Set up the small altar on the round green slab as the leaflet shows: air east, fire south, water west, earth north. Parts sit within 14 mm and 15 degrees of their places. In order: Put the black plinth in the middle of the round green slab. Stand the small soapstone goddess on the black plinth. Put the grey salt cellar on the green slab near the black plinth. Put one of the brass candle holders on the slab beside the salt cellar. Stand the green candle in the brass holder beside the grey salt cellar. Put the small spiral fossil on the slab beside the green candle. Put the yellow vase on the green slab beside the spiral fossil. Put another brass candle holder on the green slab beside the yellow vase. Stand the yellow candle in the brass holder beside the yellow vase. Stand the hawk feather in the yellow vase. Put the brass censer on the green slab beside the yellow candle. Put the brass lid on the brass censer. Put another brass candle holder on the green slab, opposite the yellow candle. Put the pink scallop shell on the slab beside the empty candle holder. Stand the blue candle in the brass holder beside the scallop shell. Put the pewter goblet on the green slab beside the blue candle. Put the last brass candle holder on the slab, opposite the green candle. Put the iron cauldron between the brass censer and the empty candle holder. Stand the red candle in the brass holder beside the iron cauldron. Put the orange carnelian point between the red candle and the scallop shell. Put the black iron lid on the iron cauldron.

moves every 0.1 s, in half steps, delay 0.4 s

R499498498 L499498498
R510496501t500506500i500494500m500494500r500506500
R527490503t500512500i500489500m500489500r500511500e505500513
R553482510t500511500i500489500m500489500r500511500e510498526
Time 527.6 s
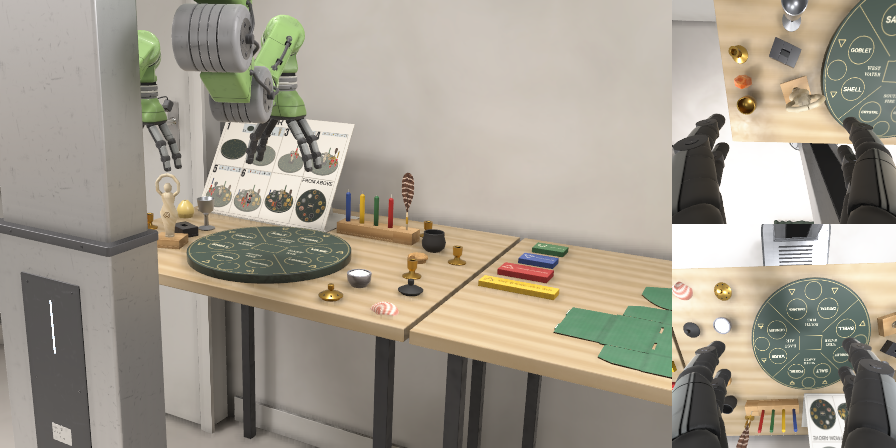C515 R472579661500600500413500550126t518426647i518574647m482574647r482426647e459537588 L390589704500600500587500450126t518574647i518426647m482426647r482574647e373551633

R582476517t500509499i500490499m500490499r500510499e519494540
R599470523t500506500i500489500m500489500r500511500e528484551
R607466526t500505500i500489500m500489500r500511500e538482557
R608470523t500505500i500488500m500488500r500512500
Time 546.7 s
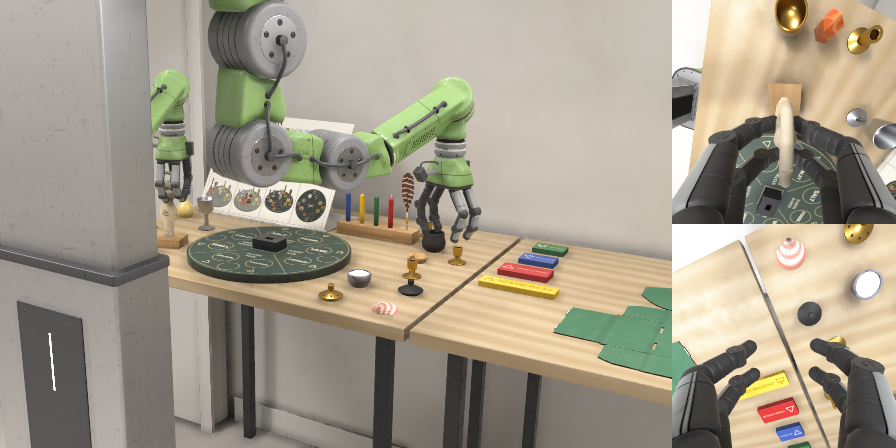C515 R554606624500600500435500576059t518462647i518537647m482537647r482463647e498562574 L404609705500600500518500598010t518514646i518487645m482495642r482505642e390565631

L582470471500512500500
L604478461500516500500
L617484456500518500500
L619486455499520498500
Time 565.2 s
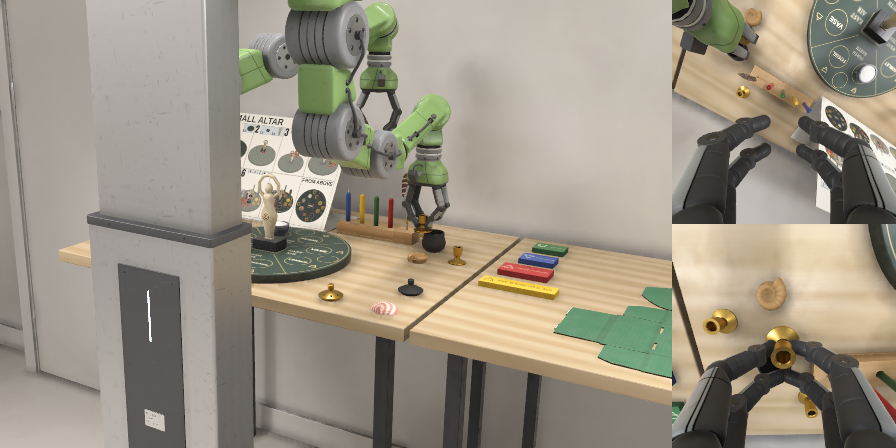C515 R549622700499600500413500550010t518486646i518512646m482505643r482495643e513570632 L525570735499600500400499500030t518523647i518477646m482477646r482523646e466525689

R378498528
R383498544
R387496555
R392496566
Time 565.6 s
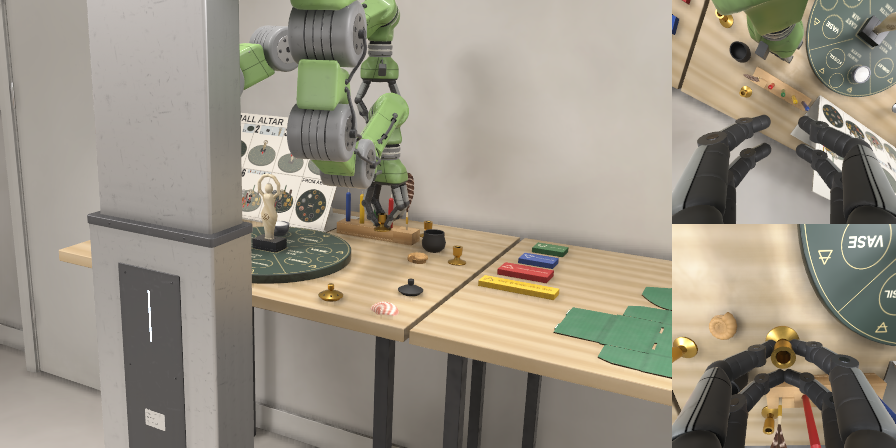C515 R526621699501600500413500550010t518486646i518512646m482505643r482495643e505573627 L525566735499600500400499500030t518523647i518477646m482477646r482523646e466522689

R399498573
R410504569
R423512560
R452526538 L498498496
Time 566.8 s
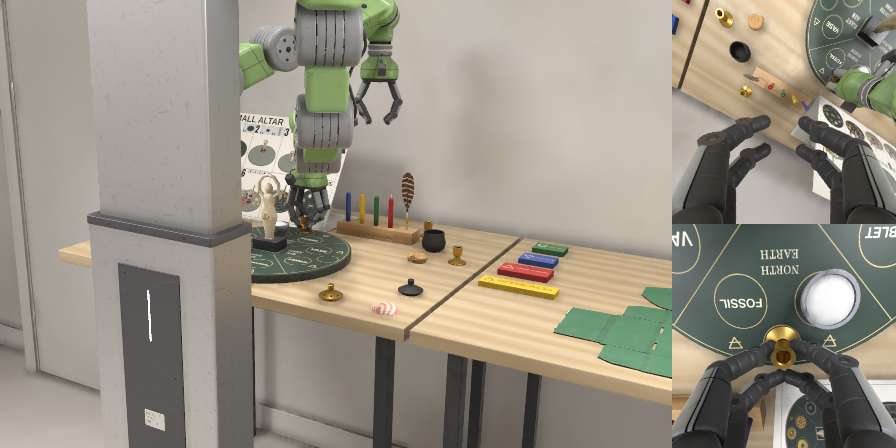C515 R483630724500600499413500550010t518486646i518512646m482505643r482495643e490571648 L525566735499600500400499499030t518523647i518477646m482477646r482523646e466522689

Rt500504498i500493497m500496498r500504498
Rt500499500i500501500m500501500r500499500 L499496498
R499500498t500499500m500501500r500499500
Rt500498500i500502500m500501500r500499500 L498500496
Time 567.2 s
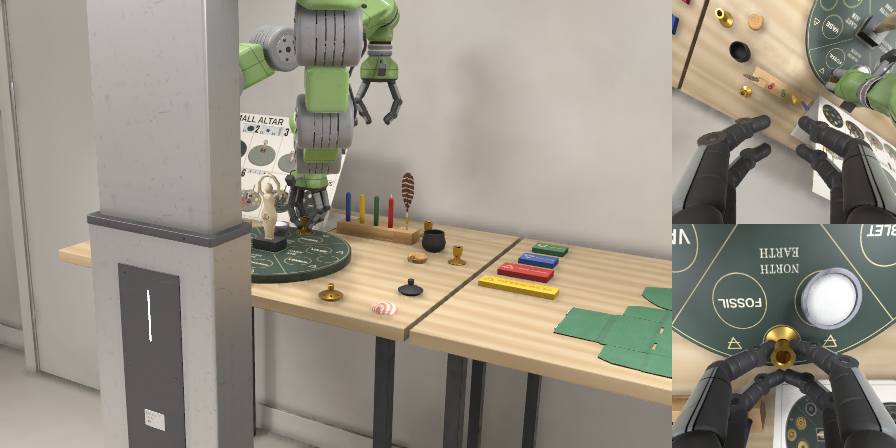C515 R483631724500600500413500550010t518486646i518512646m482505643r482495643e490571647 L525566735499600500400499499030t518523647i518477646m482477646r482523646e466522689

R499496498t500498500i500502500m500502500r500498500 L498500496
R499490498t500495500i500507501m500508501r500492501
R499472498t500488500i500512500m500516502r500484502
R499456498t500483500i500516501m500521503r500479503
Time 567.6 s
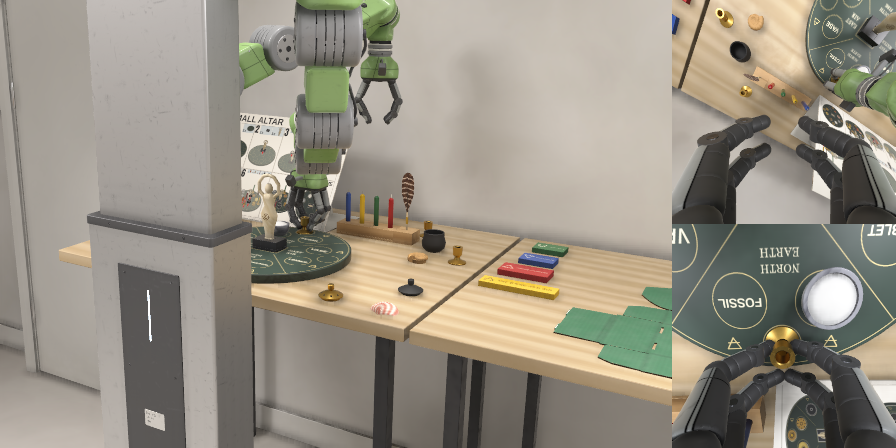C515 R483631724500600500413500550014t518484646i518514646m482507643r482493643e490571647 L525565735499600500400499499030t518523647i518477646m482477646r482523646e466522689

R501442497t500485500i500516500m500521502r500479502
R502436495500498500500t500492500m500515501r500485501
R512450489500486500500i500506500
R526472481499472498500i500503500
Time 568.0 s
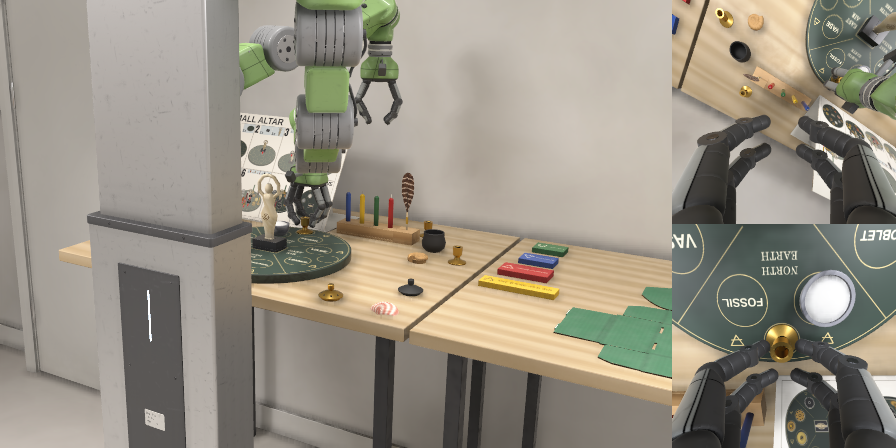C515 R483626724500600500413500550038t518471646i518525646m482522645r482478645e490570647 L525566735499600500400499499030t518523647i518477646m482477646r482523646e466522689

R543490470499456498500
R553496460500444500500
R562502455498438501500
R562506455497436499500
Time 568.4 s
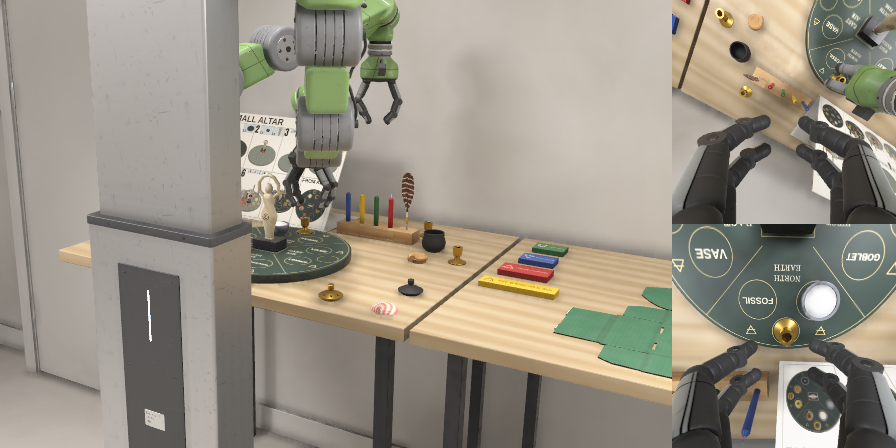C515 R485616723500600501410499543057t518463646i518536646m482536646r482464646e490567647 L525566735499600500400499499030t518523647i518477646m482477646r482523646e466522689

R560508456499434498500
R560508456499434498500
R560510456499436498500
R560510456499436498500
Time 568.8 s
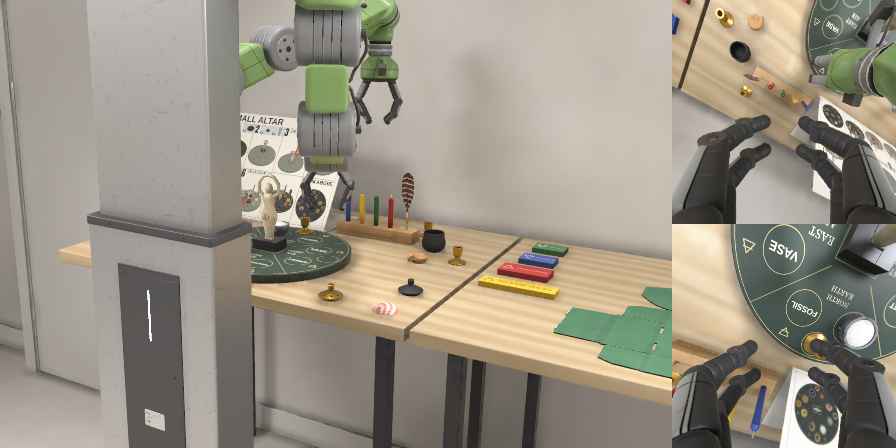C515 R496616715499600500400499504058t518463646i518537646m482536646r482464646e495568640 L525566735499600500400499499030t518523647i518477646m482477646r482523646e466522689

R562510455499434498500
R562508455499434498500 L499502498
R560510456499434498500 L499516498
R558510457500436500500 L497536499
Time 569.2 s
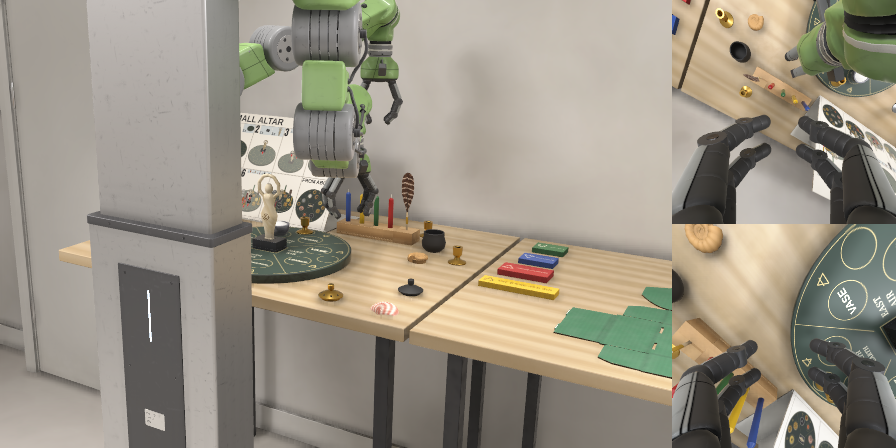C515 R510618706500600500410500457058t518463646i518537646m482536646r482464646e499569631 L525566735499600500400499499030t518523647i518477646m482477646r482523646e466522689

R560510456499436498500 L497564499
R560508456499436498500 L499588498
R560510456499434498500 L499604498
R560512456499436498500e506494490 L500608500501500497500e495578498
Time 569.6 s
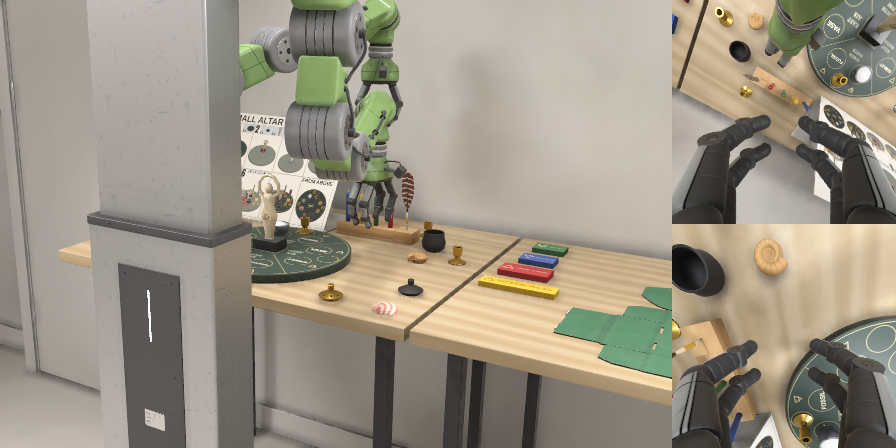C515 R523620697500600500440500420058t518463646i518537646m482536646r482464646e502569624 L525568735499600500400499499030t518523647i518477646m482477646r482523646e466523689

R559516459499438498500 L498604501
R554522461499442498500 L498594501
R538526473500458500500 L500568500
R520526482500474500500e504488495 L497546499e500518500
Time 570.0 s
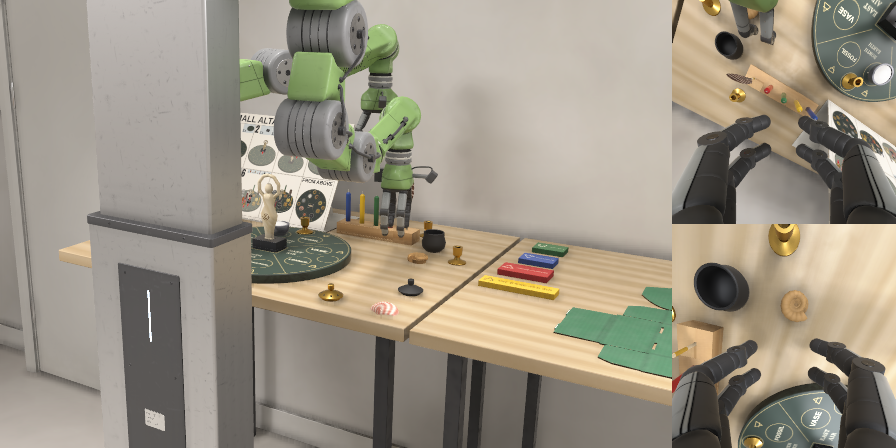C515 R538623686500600500489500401058t518463646i518537646m482536646r482464646e505568617 L526590735500600499400499499030t518523647i518477646m482477646r482523646e465539689

R509516491e502486499 L497520499e500516500
R501504497501496497500 Le501510502
R496500497 L496500497
hold
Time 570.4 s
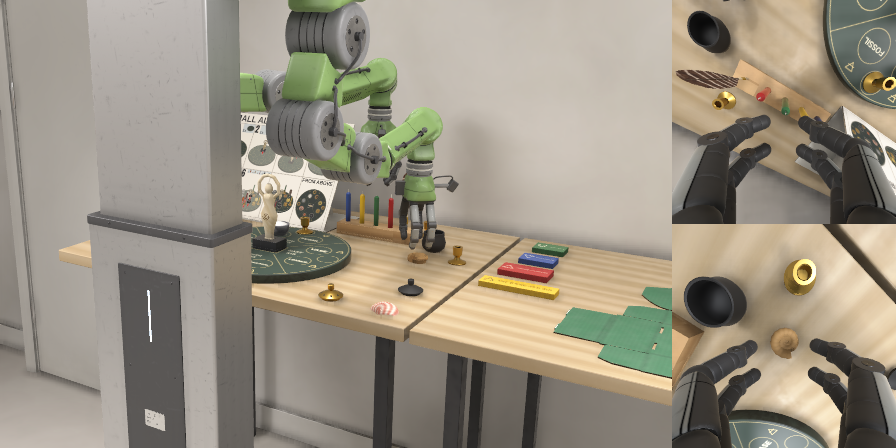C515 R547628680499600500521500402058t518463646i518537646m482536646r482464646e506567615 L526606735500600499400500499030t518523647i518477646m482477646r482523646e465547688

hold
hold
hold
hold
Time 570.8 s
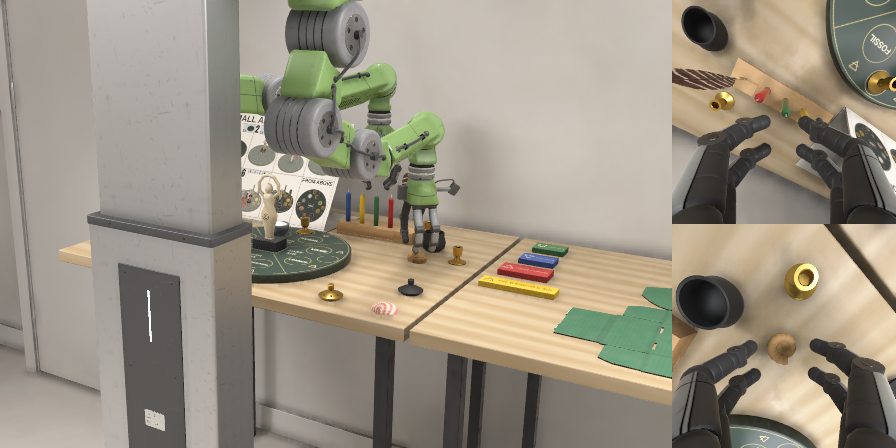C515 R547629680500600500523500403058t518463646i518537646m482536646r482464646e506566614 L526607735500600500400500499030t518523647i518477646m482477646r482523646e465548688

hold
R497498499
R496498500
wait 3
L496516497t500495500i500504500m500505500r500496500
L495536496
L494542497t500495500i500504500r500495500
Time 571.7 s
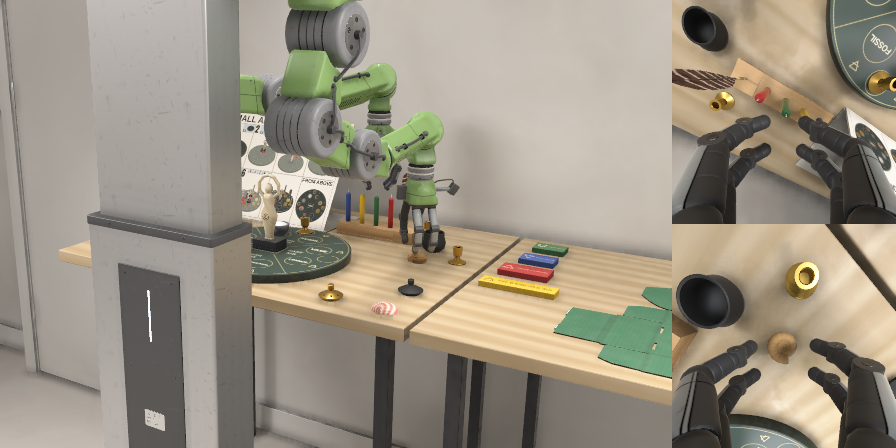C515 R547629680500600500523500403058t518463646i518537646m482536646r482464646e506566614 L526607735500600500400500499030t518523647i518477646m482477646r482523646e465548688

L497536499t500495500i500504500m500505500r500495500
L497522499502502499500t500495500i500504500m500505500r500496500
Lt500495500i500504500m500505500r500495500
Lt500495500i500504500m500505500r500495500
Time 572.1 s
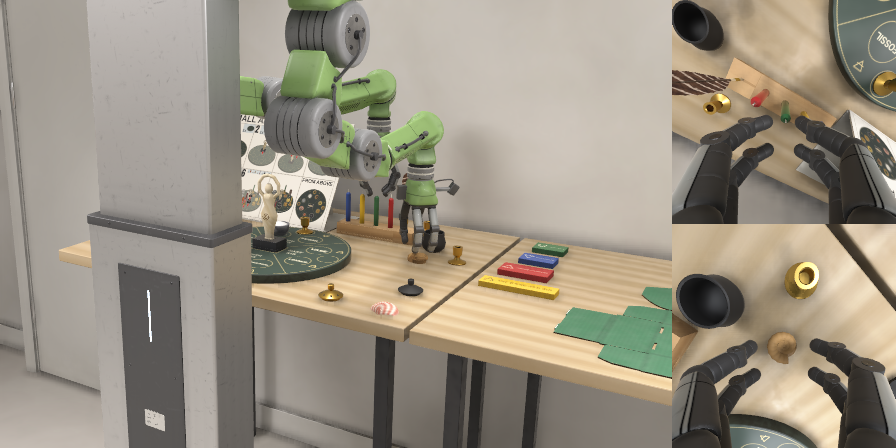C515 R547629680500600500523500403058t518463646i518537646m482536646r482464646e506566614 L526613735500600500400500499022t518518647i518481646m482482646r482519646e464551688

Lt500495500i500504500m500505500r500495500
Lt500497500i500501500m500505500r500495500
Lt500500499i500499500m500505500r500495500
Lt500501499m500505500r500495500
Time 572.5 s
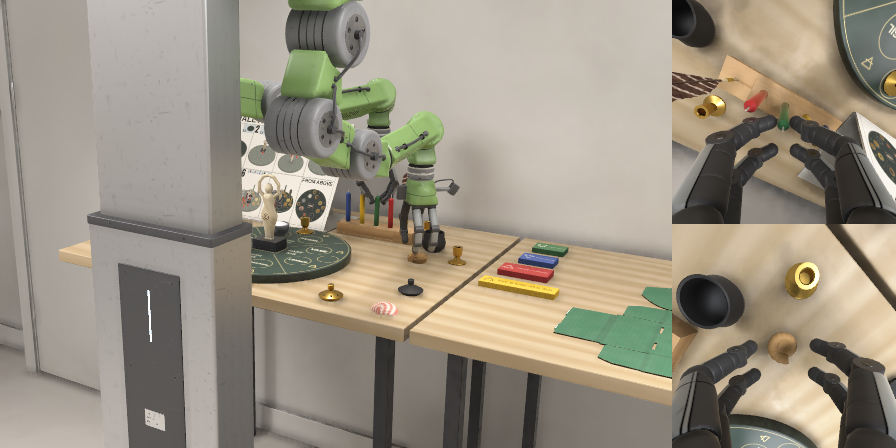C515 R547629680500600500523500403058t518463646i518537646m482536646r482464646e506566614 L526616735500600500400500500012t518513647i518485646m482486646r482514646e464552688

Lm500504500r500495500
Lt500492497i500510496m500508496r500492496
Lt500485494i500520491m500517490r500483490
Lt500481491i500527487m500524485r500476485
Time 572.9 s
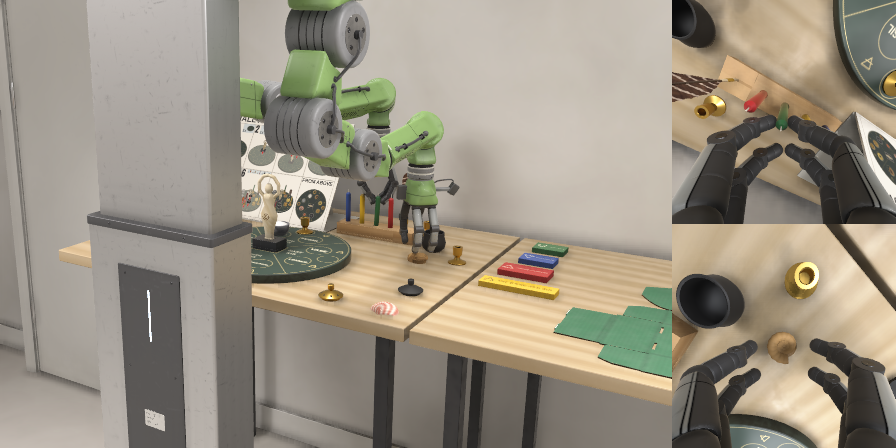C515 R547629680500600500523500403058t518463646i518537646m482536646r482464646e506566614 L526616735500600500400500500011t518511647i518484647m482493647r482508647e464552688

Lr500477486
Lr500478487
hold
L497496499
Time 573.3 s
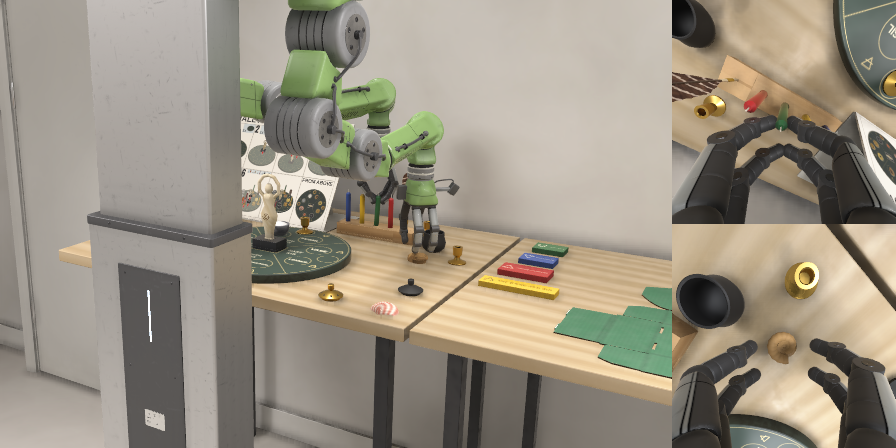C515 R547629680500600500523500403058t518463646i518537646m482536646r482464646e506566614 L526616735500600500400500500007t518509646i518486646m482495646r482506646e464552688

L497482499
L497464499
L496450497
L496446497
L486452496500504500500
L472460490498512501500
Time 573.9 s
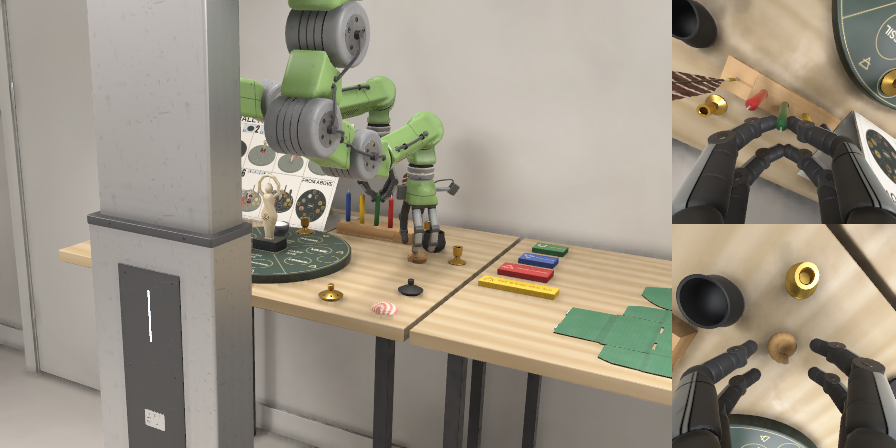C515 R547629680500600500523500403058t518463646i518537646m482536646r482464646e506566614 L526614735500600500400500500006t518509646i518486646m482495645r482505645e464552688

L441468484498526501500
L411472478500540500500
L392478473501548502500
L383482470499554503500
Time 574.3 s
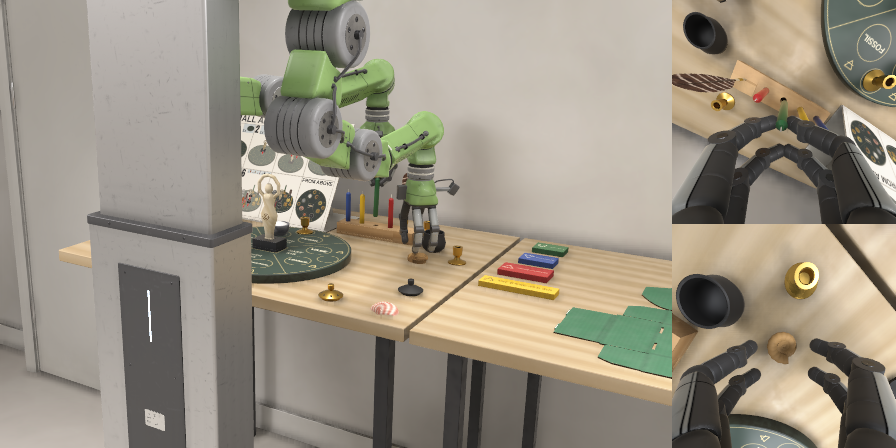C515 R547629680500600500523500403058t518463646i518537646m482536646r482464646e506566614 L523603734501600500400501504006t518509646i518486646m482495645r482505645e462549687

L383486470497554504500
L392490473497552504500
L415500478497540504500
L440512485497528504500
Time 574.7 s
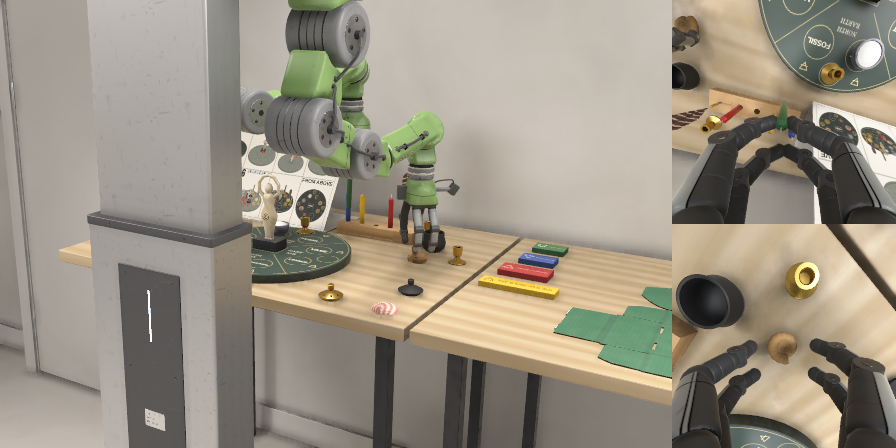C515 R547629680500600500523500403058t518463646i518537646m482536646r482464646e506566614 L503598729501600502407501536006t518509646i518486646m482495645r482505645e447557679

L468522492499516503500
L489528497
L497520499
hold
